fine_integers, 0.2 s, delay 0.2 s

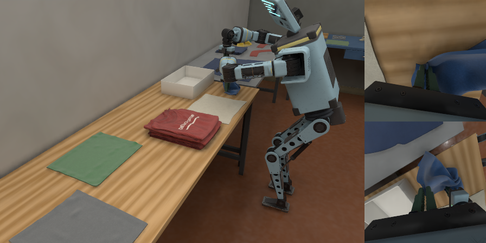R 569 -121 181, -1 0 -100, -97 24 1, 6. L 499 7 22, 0 -3 -100, -30 -95 3, 6. Base. Camera -134 1896 813, 41 -78 -47, -88 -47 0
56860,-12115,18093,19294,-24761,-103,631,49891,677,2232,30713,-4745,25,632,0,0,0

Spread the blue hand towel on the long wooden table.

56656,-12188,18868,18472,-25381,-106,533,49993,2694,6796,31033,-4668,-36,536,-2,-15,1
